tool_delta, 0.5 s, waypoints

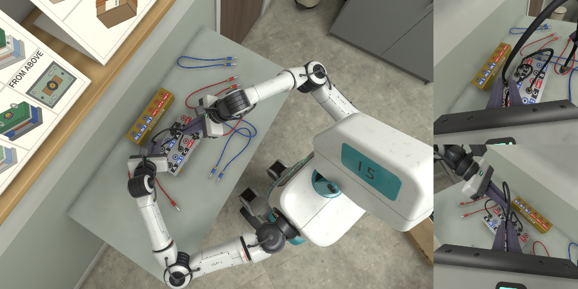R -111 805 238, -64 77 -9, -13 0 99, 5. L -244 899 214, -4 72 69, 100 1 6, 13. Base. Camera 1085, 0 97 22, 100 0 0

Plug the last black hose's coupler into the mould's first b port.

R502497507500500500495 L472500530500500500487 B500500500
